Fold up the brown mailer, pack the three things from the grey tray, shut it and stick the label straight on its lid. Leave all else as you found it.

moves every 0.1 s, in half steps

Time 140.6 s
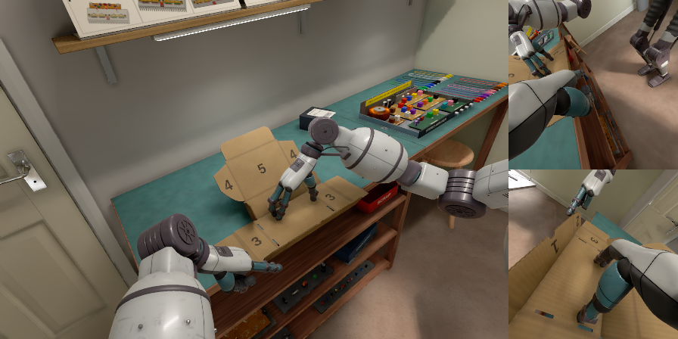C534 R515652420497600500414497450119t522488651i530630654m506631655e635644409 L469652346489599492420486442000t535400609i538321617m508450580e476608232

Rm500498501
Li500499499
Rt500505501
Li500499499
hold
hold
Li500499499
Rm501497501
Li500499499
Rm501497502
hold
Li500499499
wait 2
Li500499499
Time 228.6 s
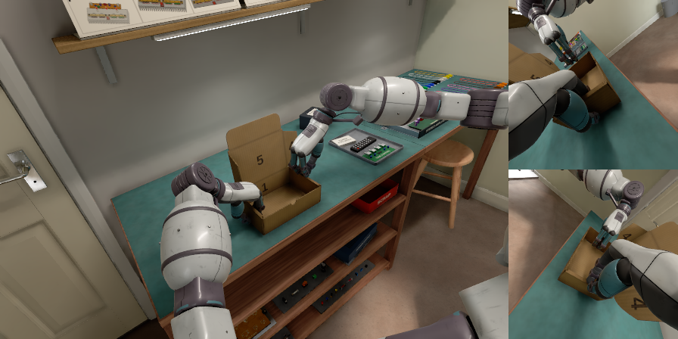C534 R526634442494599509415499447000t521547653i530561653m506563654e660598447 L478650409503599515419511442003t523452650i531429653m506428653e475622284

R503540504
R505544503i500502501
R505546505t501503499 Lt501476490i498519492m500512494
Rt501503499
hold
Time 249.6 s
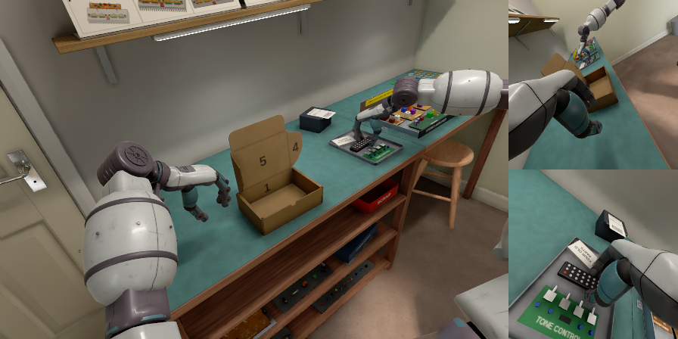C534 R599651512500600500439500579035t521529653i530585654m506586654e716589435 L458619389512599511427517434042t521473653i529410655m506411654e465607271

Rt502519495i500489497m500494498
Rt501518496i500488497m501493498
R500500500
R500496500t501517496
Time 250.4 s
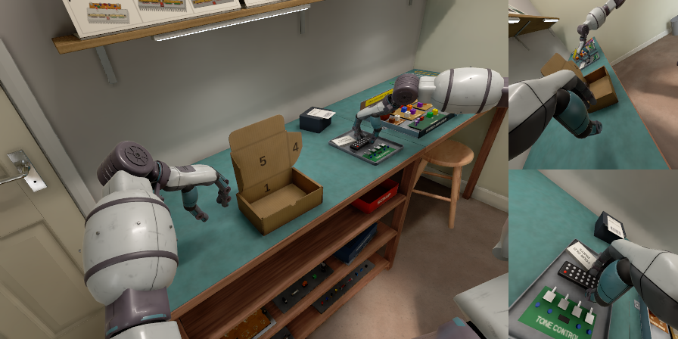C534 R599648512500600500439500579033t521531653i530585654m506585654e716588435 L458619389512599511427517434042t521473653i529410655m506411654e465607271

R498412498500476500500
R489402486500470500500
R478412470500466500500e498468511
R461442447498466500500
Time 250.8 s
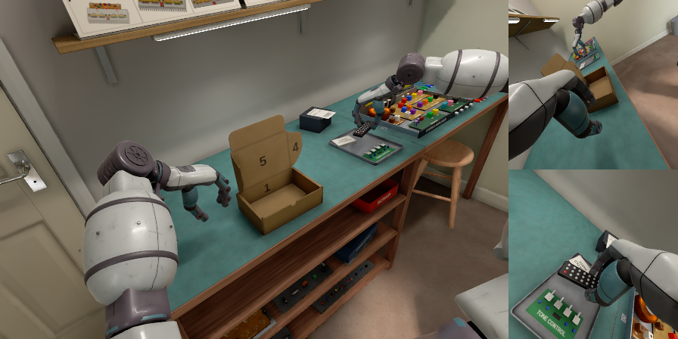C534 R597630509500600500424500565033t521531653i530585654m506585654e717582437 L458619389512599511427517434042t521473653i529410655m506411654e465607271

R445470427498466500500
R436490417498468500500
R436492417500470500500
R438496415498470500500
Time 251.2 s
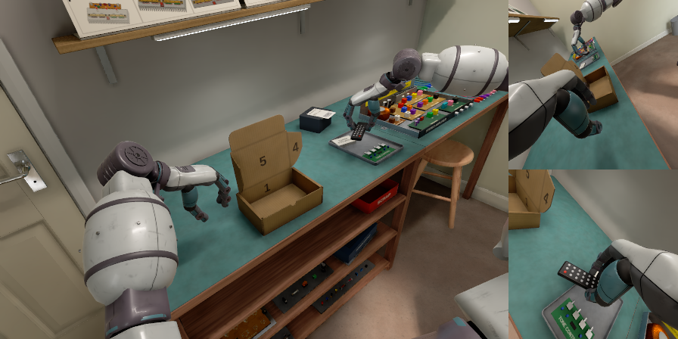C534 R584625493500600500411500546033t521531653i530585654m506585654e713583438 L458619389512599511427517434042t521473653i529410655m506411654e465607270

R436496415498470500500e468508515
R436496415498470500500
R436496415498470500500
R436498415498470500500
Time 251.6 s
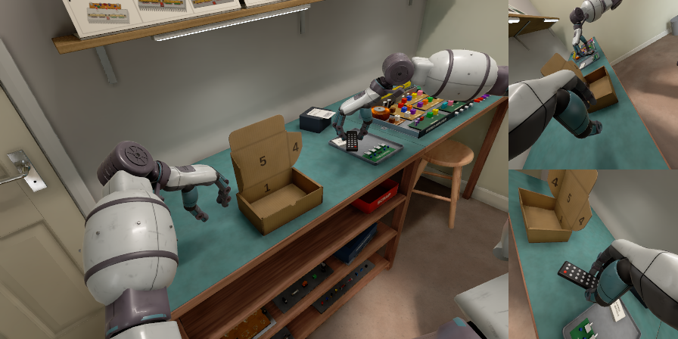C534 R571624475500600500403500525033t521531653i530585654m506585654e706586441 L458619389512599511427517434042t521473653i529410655m506411654e465607271

R434496417498470500500
R432498424500470500500
R425500429500470500500e430518518
R416502437498468500500e418518519
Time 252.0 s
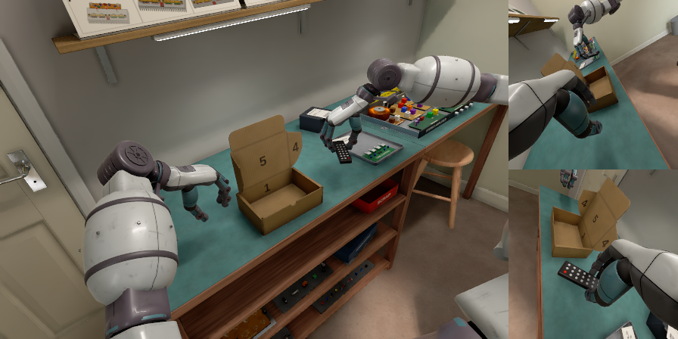C534 R556624458500600500400500503033t521531653i530585654m506585654e693591445 L458619389512599511427517434042t521473653i529410655m506411654e465607271

R411504444498468500500e410520518
R409508451498470500500e403520515
R405508456500472500500e398518510
R404508458500470502500e395514507
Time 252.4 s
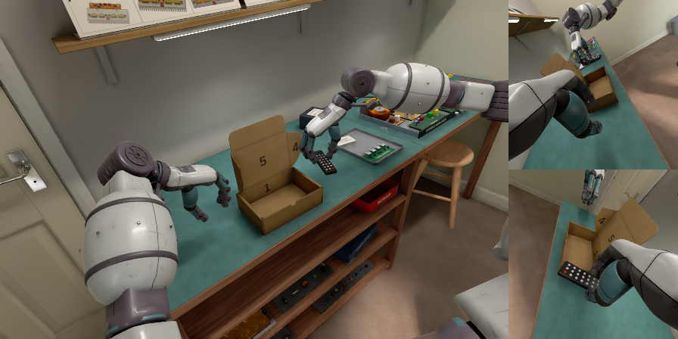C534 R537625447501600500402501481033t521531653i530585654m506585654e673594448 L458619389512599511427517434042t521473653i529410655m506411654e465607271

R403508456500470502500
R403510456500470500500
R406506460500472500500
R422506467500476502500
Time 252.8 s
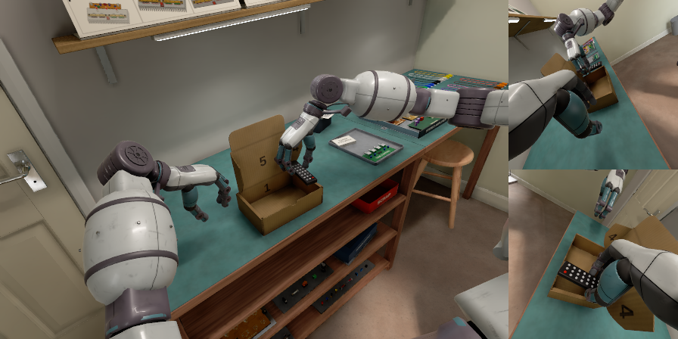C534 R519627439501600500408501462033t521531653i530585654m506585654e649597448 L458619389512599511427516434042t521473653i529410655m506411654e465607271

R442504473500482502500
R471502486
R491500496
Rt502517496
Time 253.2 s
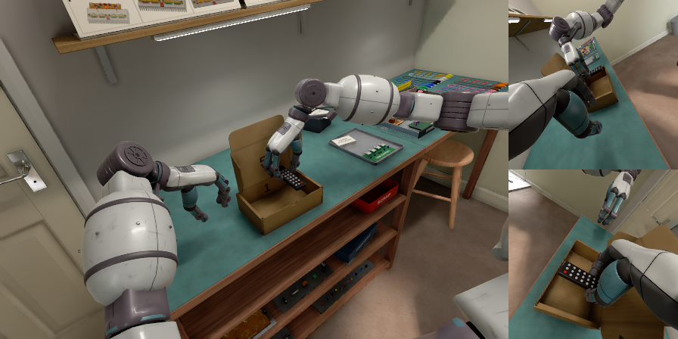C534 R509628434501600500412501452033t521531653i530585654m506585654e640597446 L458619389512599511427517434042t521473653i529410655m506411654e465607271

hold
R500502500
R496516499
R496534499
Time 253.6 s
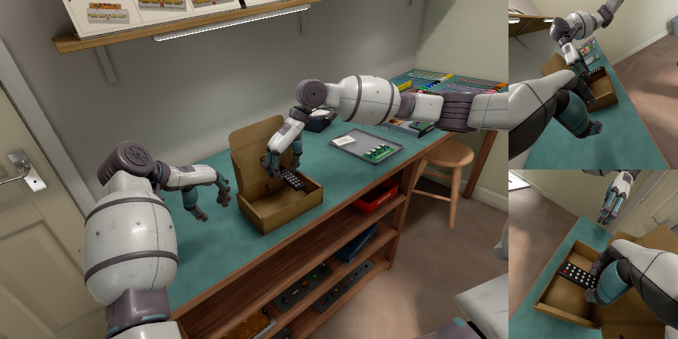C534 R509628435500600500412500452033t522531653i530585654m506585654e640598446 L458619389512599511427517434042t521473653i529410655m506411654e465607270

R496554499e500518492
R496566501e502522489
R498574500e504528487
R500572498
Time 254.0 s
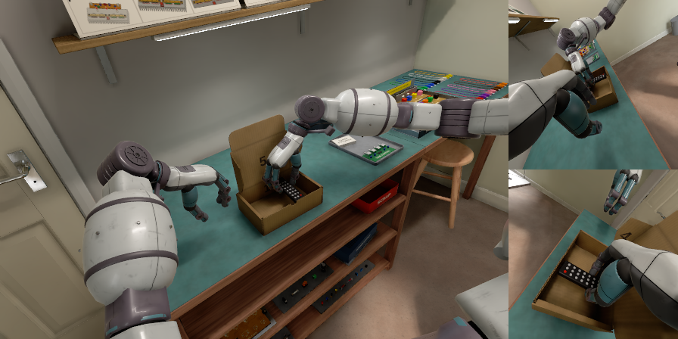C534 R508642434501600500412500452033t522531653i530585654m506585654e641603444 L458619389512599511427517434042t521473653i529410655m506411654e465607270

R498554502
R495532507
R495518507
R497512505
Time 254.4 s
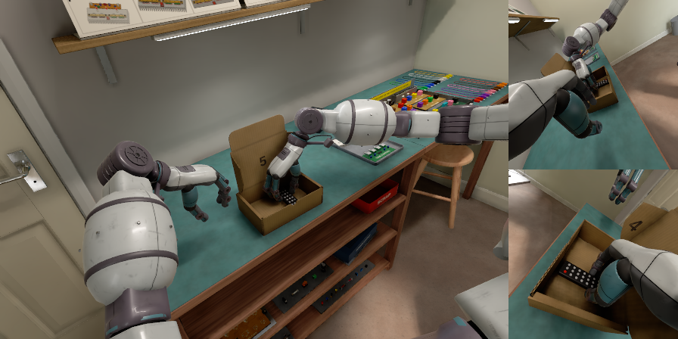C534 R507651435500600500412500452033t522531653i530585654m506585654e641606442 L458619389512599511427517434042t521473653i529410655m506411654e465607270

R499508504
hold
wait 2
R500502500t501509498i500494499m500497499
Rt500501500i500499500m500499500
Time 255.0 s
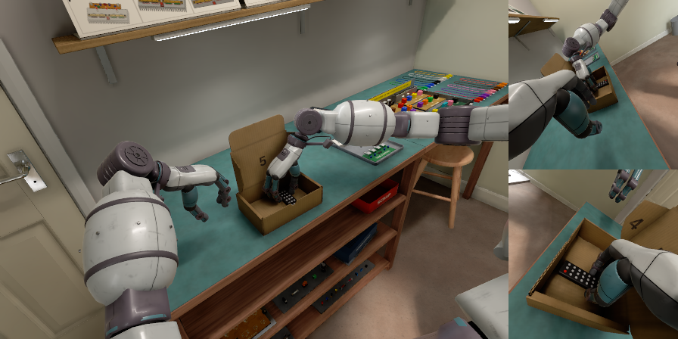C534 R507651436500600500412500452035t522530653i530585655m506586655e640606442 L458619389512599511427517434042t521473653i529410655m506411654e465607270

Rt500499500i500501500m500501500
hold
R502502500t500499500i500501500m500501500
Rt500499500i500501500m500501500
Rt500495500i500505500m500505500
Rt500493500i500507500m500506500
Rt499493500i499507500m500504500
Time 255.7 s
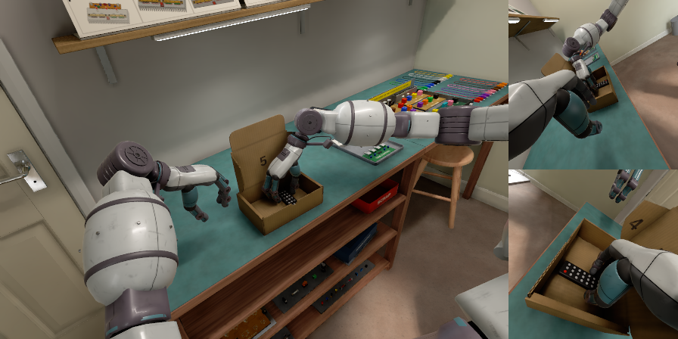C534 R507651436500600500412500452044t522526653i530590655m506591655e640607442 L458619389512599511427517434042t521473653i529410655m506411654e465607270

R500498500t499496500i499504500m499500500
R500476500500506500500t499494500i499506500m500502500
R500450500500516500500t500493500i500506500m500506500
R500420502500526500500i500506500m500508500
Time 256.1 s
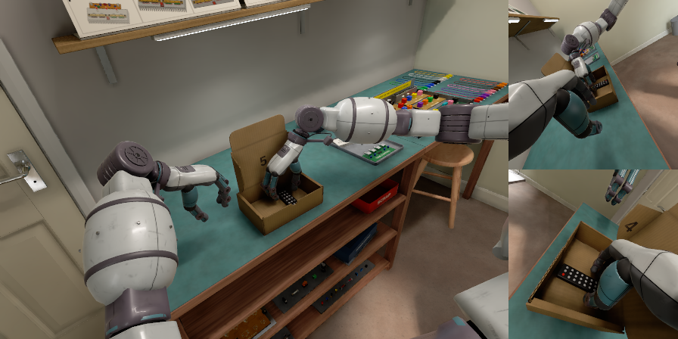C534 R507646436500600500410500457056t521519653i529597655m506594655e641605443 L458619389512599511427517434042t521473653i529410655m506411654e465607270

R504406501500532500500i500503500m500506500e516460521
R527412511500536500500
R553436520500536500500
R578462531500536500500
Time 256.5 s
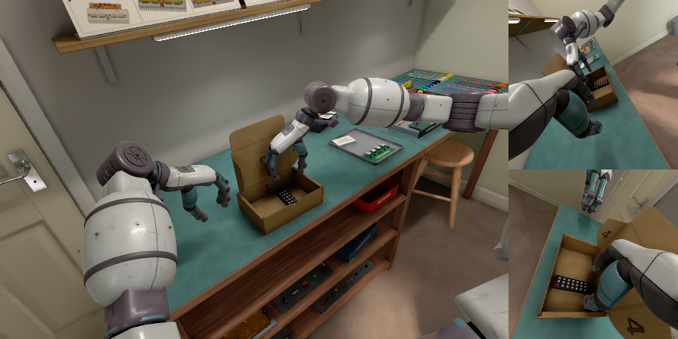C534 R512629438500600500402500481063t521516653i530600654m506600655e649598447 L458619388513599511427517434042t521473653i529410655m506411654e465607270

R593480536500536500500
R600490541498536500500
R600490539500534500500e606486499
R600490539500534498500e603480496
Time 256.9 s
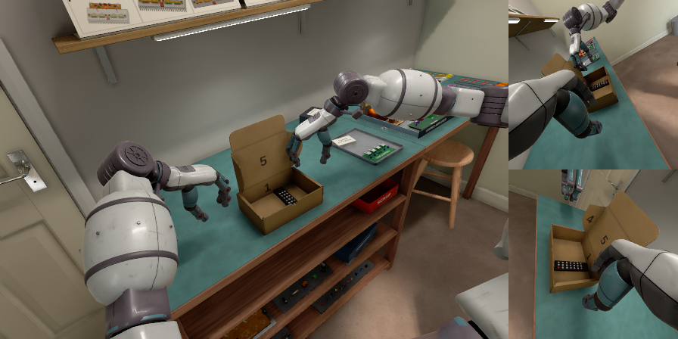C534 R533626446499600500400499507063t521516653i530600654m506600655e671596447 L458619389512599511427517434042t521473653i529410655m506411654e465607270

R600490539500534498500e596480491
R597492546500534498500e593480487
R592496553500536498500e587478485
R579498568500536498500e573480485
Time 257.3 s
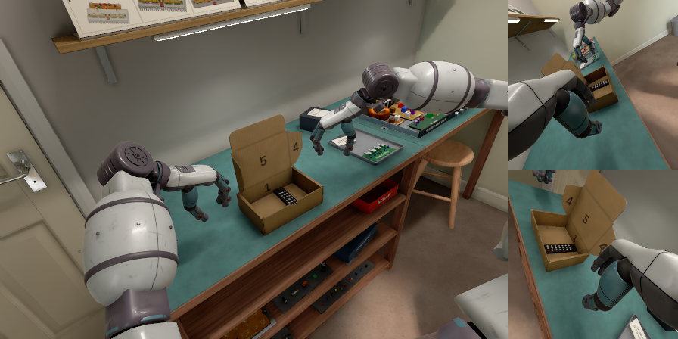C534 R553624456500600500405500533063t521516653i530600654m506600655e691592445 L458619389513599511427517434042t521473653i529410655m506411654e465607270

R567504580500534498500e556484487
R560510588500534498500e547486489
R559508590500536500500
R559508590502536500500
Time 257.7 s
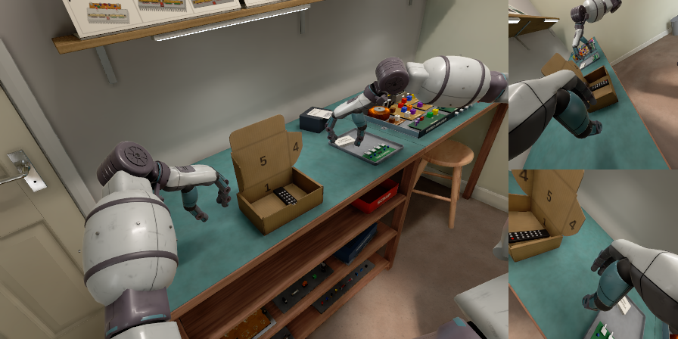C534 R567625474500600499417500556063t521516653i530600654m506600655e702589442 L458619389512599511427517434042t521473653i529410655m506411654e465607270

R561508590502534500500
R559508590502534500500
R559508590502534500500
R559508588502534498500e516488497
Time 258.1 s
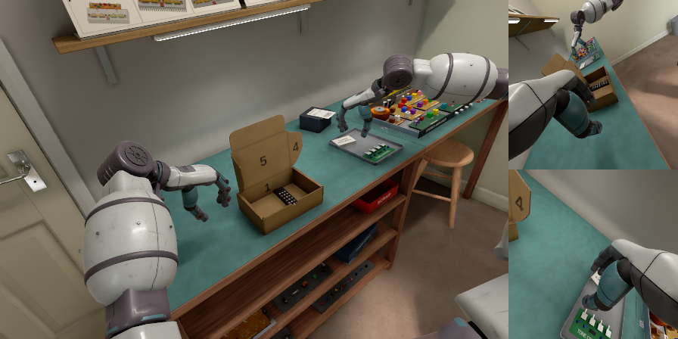C534 R579627493499600499434500575063t521516653i530600654m506600655e708587440 L458619389512599511427517434042t521473653i529410655m506411654e465607270

R559508588500536498500e510486500
R559508590502536500500
R556510587502534500500
R548508574502528500500
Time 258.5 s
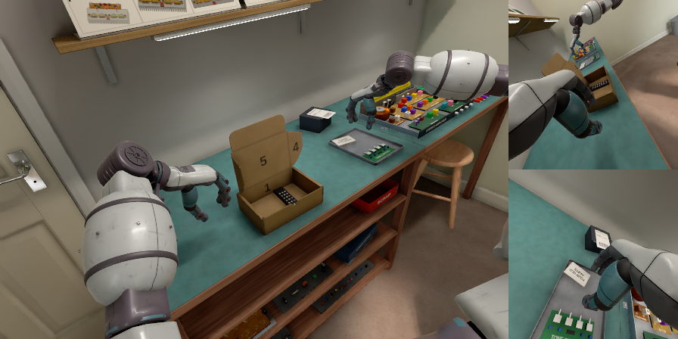C534 R592628512499600499455501589063t521516653i530600654m506600655e709586440 L458619389512599511427517434042t521473653i529410655m506411654e465607270

R535504554502522500500
R518502529
R506502509
hold
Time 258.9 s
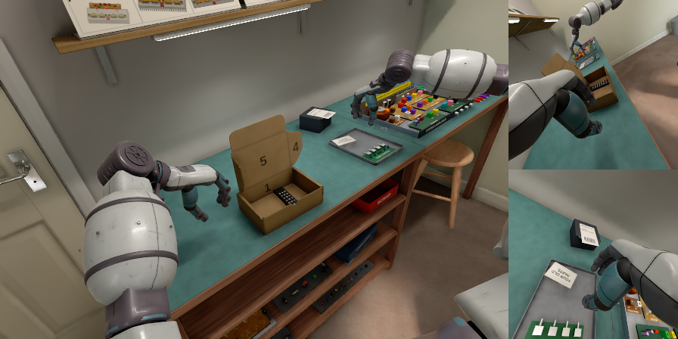C534 R597629519499600499464500593063t521516653i530600654m506600655e709586440 L458619389512599511427517434042t521473653i529410655m506411654e465607270

hold
R484512499500502500500
R465526501
R447544502500502498500
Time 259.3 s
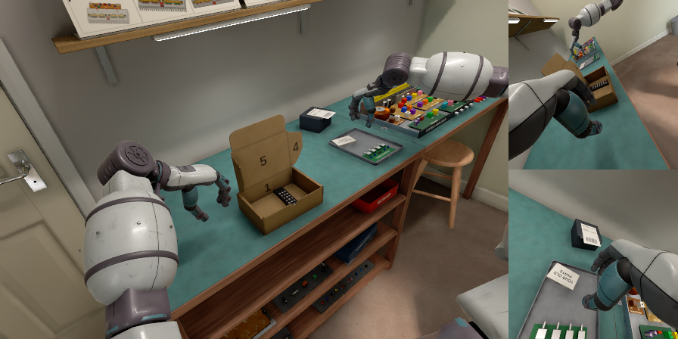C534 R594632519499600500465500594063t521516653i530600654m506600655e706588441 L458619388512599511427517434042t521473653i529410655m506411654e465607270

R440554506500504498500
R448566504e453530508
R466572503e469526500
R486558501
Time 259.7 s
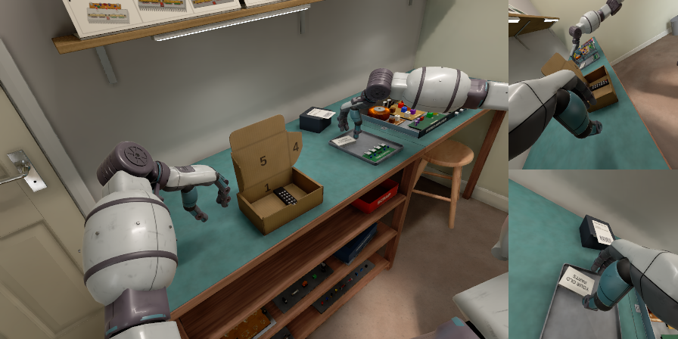C534 R583645520500600499466501594063t521516653i530600654m506600655e696594442 L458619389512599511427517434042t521473653i529410655m506411654e465607271

R496540499
R502524500
R500522500
R500514502
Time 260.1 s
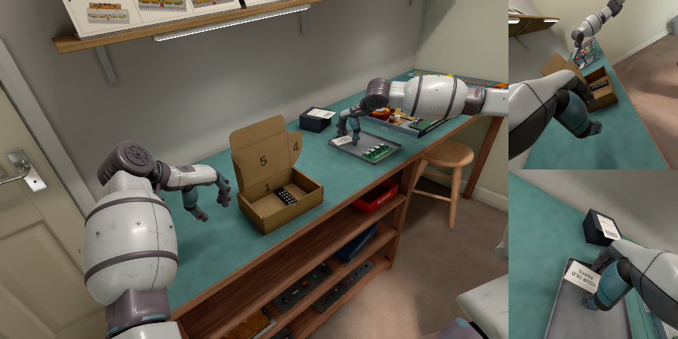C534 R583651520500600500466500594063t521516653i529599654m506600655e695597441 L458619388512599511427517434042t521473653i529410655m506411654e465607270

Ri501502500
Ri501503500m500501500
hold
Rt500503500i500499500m500499500
R498502500t500506500i500495500m500495500
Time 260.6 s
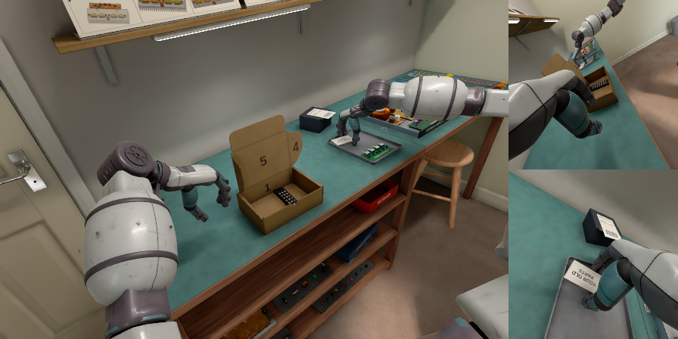C534 R583651520500600500466500594062t521516653i530599654m506599654e696597441 L458619388512599511427517434042t521473653i529410655m506411654e465607270

hold
Rt500505500m500495500
Rt500504500i500495500m500495500
R500502498500500500500t500504500m500495500
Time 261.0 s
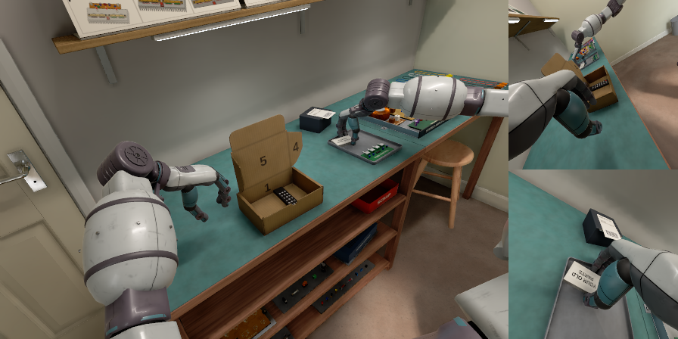C534 R582651520500600500466500594052t522521653i530595654m506594654e695597441 L458619389512599511427517434042t521473653i529410655m506411654e465607270

Rt500499500i500496500m500501500
Rt500502500i500499500m500500499
Rt500507499i500497499m500498499
Rt501512498i500494499m500496499
hold
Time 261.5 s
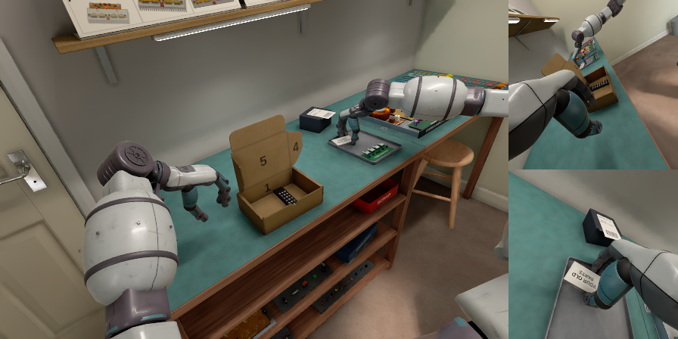C534 R583651520500600500467500594050t521523653i530593654m506593654e695597441 L458619388512599511427517434042t521473653i529410655m506411654e465607270

R500500500t501512498i500493499m500495499
R500496500
R500490500
R500482500
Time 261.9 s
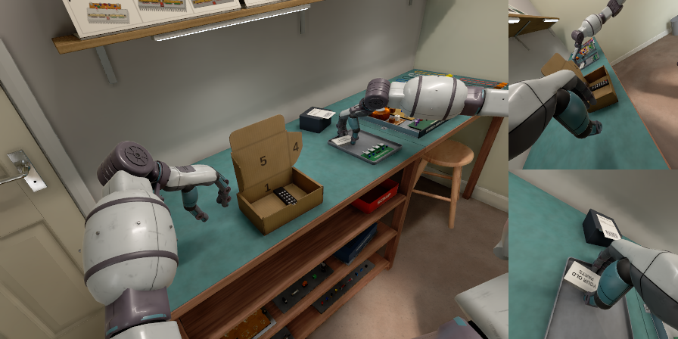C534 R583650520500600500466500594049t522524653i530593654m506593654e695597441 L458619389512599511427517434042t521473653i529410655m506411654e465607270

R500472500500498500500
R500442500500488500500
R499410496500476500500
R494398483500468500500e520456510
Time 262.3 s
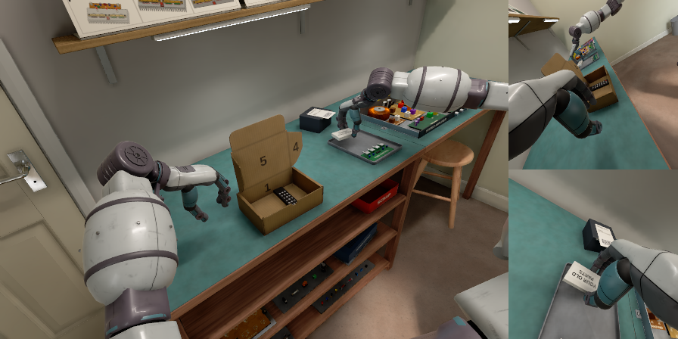C534 R582639520500600500458500591049t522524653i530593654m506593654e697593442 L458619389512599511427517434042t521473653i529410655m506411654e465607270

R484412460498464500500e518460509
R472444434498464500500e517476503
R462472414498466500500e514492497
R458492400498468500500e509500496
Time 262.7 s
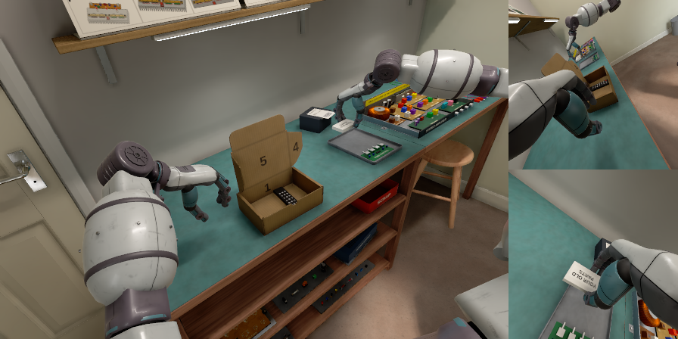C534 R577626507500600500437500578049t522524653i530593654m506593654e701587443 L458619389512599511427517434042t521473653i529410655m506411654e465607270

R458494400498468500500
R459496398498468500500
R459496398498468500500
R459496398498470500500
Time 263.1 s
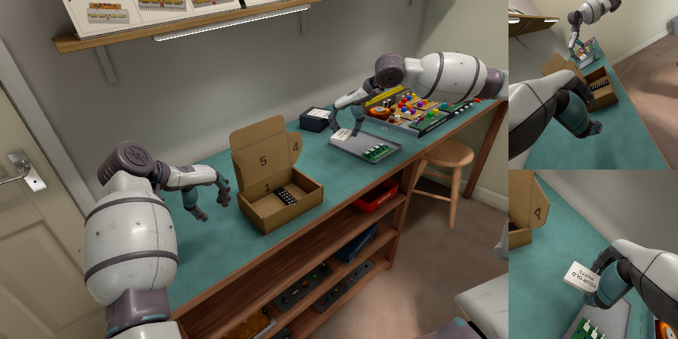C534 R570625489500600500422500563049t522524653i530593654m506593654e701588443 L458619389512599511427517434042t521473653i529410655m506411654e465607270

R457496398498470500500
R453498399498468500500e477506507
R448500404498468500500e469510508
R440500412498468500500e453514511
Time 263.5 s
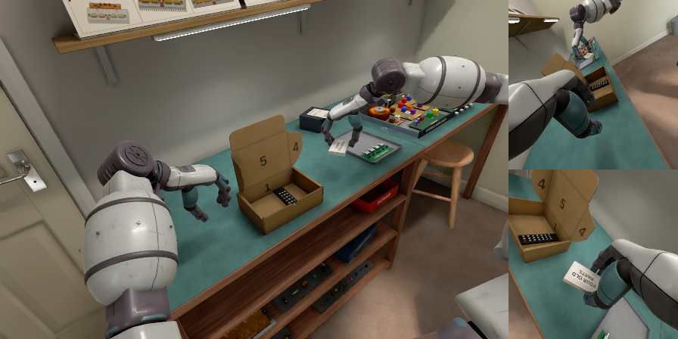C534 R559624465500600500409500541049t522524653i530593654m506593654e696590444 L458619389512599511427517434042t521473653i529410655m506411654e465607271

R430502418498468500500e435518513
R418504429498468500500e424518515
R410506439498468500500
R406506448498468500500
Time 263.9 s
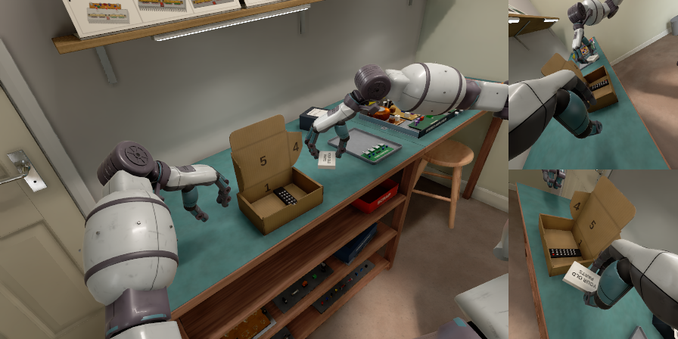C534 R543625450500600500402500519049t522524653i530593654m506593654e681594447 L458619389512599511427517434042t521473653i529410655m506411654e465607271

R404506450498470500500
R404506450500470500500
R404506450500470502500e400506502
R404506450500470502500
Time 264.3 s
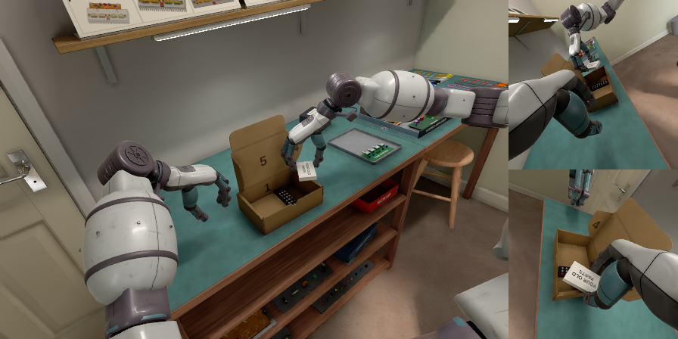C534 R523626439501600500400501496049t522524653i530593654m506593654e659597448 L458619389512599511427516434042t521473653i529410655m506411654e465607271

R403506452500470502500
R402508450500468500500
R407508451498470502500t500510499
R423504460500476502500
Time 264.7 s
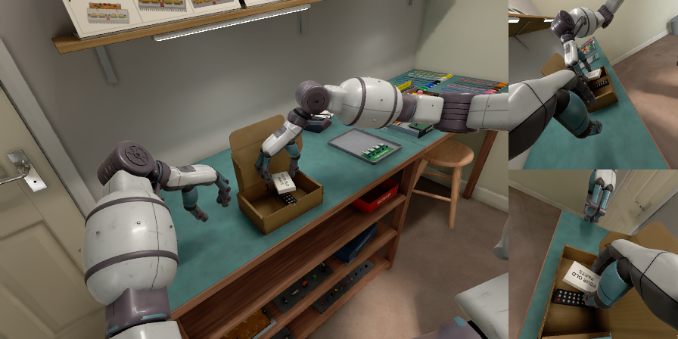C534 R502627428501600499403501474049t522524653i530593654m506593654e637598445 L458619389512599511427517434042t521473653i529410655m506411654e465607271

R443504471500482502500
R470500484500490502500
R491502494
hold
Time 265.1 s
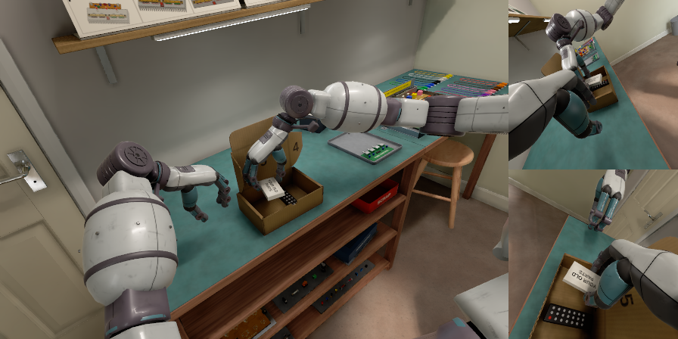C534 R494628424500600500406500466049t522523653i530593654m506593654e628598443 L458619389512599511427517434042t521473653i529410655m506411654e465607271

hold
R498516502e502500502
R496534503500498500500
R495556503
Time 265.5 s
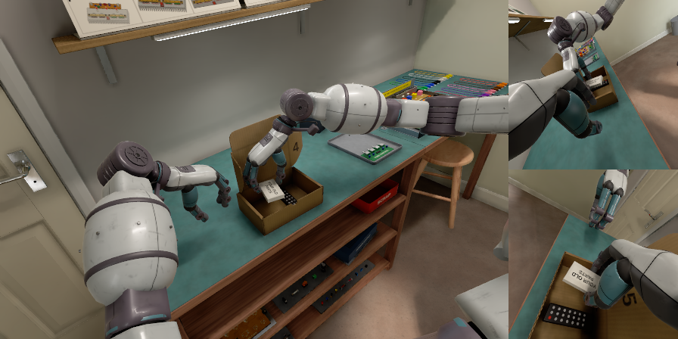C534 R494631424500600500406500465049t522523653i530593654m506593654e629599443 L458619388512599511427517434042t521473653i529410655m506411654e465607270

R496568503500498500500
R498576502500498500500
R500570502
R500552500
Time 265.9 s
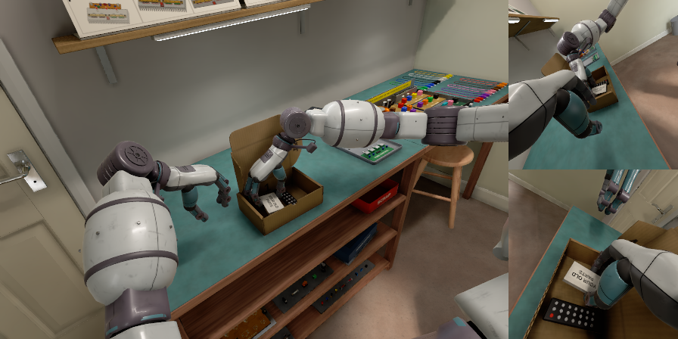C534 R494646425501600500407500464049t522523653i530593654m506593654e629606440 L458619389512599511427517434042t521473653i529410655m506411654e465607270

R500532500
R500518500
R500514500
hold
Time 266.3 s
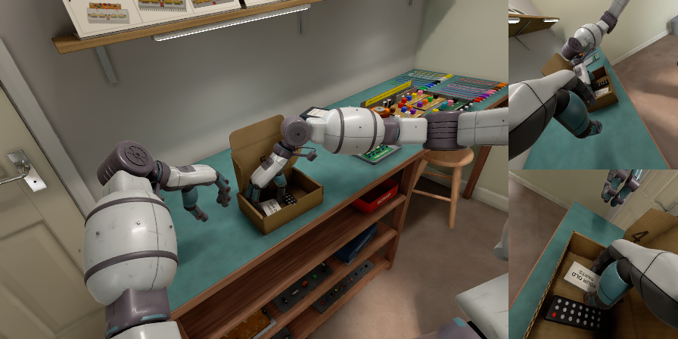C534 R493651425500600500407500464049t522523653i530593654m506593654e629608439 L458619389512599511427517434042t521473653i529410655m506411654e465607270

hold
R500504500
hold
Rt500508499i500495500m500497500
Rt500503500i500498500m500499500
R500502500t500499500i500501500m500501500
hold
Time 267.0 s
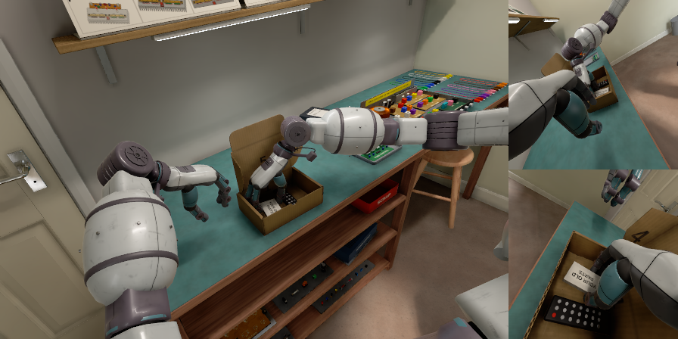C534 R493651425500600500407500464050t521522653i530593654m506593654e629608439 L458619388512599511427517434042t521473653i529410655m506411654e465607270

Rt500499500i500501500m500501500
Rt500499500i500501500m500501500
Rt500496500i500503500m500503500
Rt500495500i500504500m500504500
Rt500494500i500504500m500503500
Ri500504500
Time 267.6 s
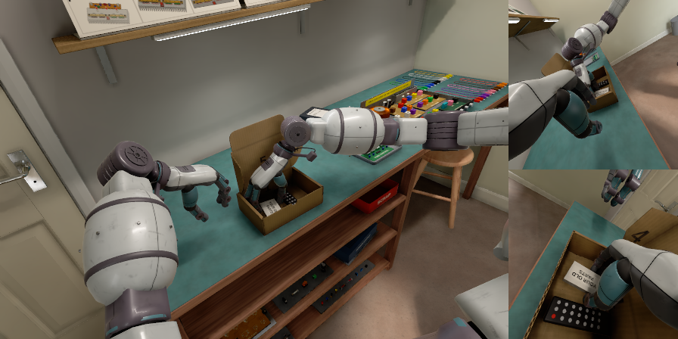C534 R493651425500600500407500464057t521520653i530597654m506597654e629608439 L458619389512599511427517434042t521473653i529410655m506411654e465607271

Rt500496500
hold
hold
hold
R500476500500506500500t500504500i500497500m500497500e502486508
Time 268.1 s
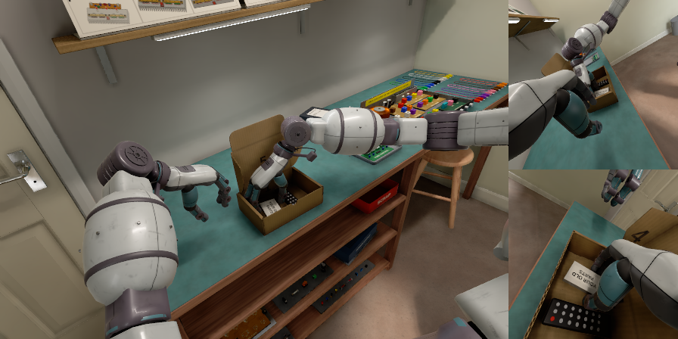C534 R493651425500600500407500464062t521516653i530600654m506597654e629608439 L458619389512599511427517434042t521473653i529410655m506411654e465607271

R500448500500512500500t500508500i500493500m500494500e503474516
R500414502500518500500t500512500i500490500m500490500
R509402502500522500500t500511500i500489500m500494500
R536412517500528500500t500503500i500496500m500496500
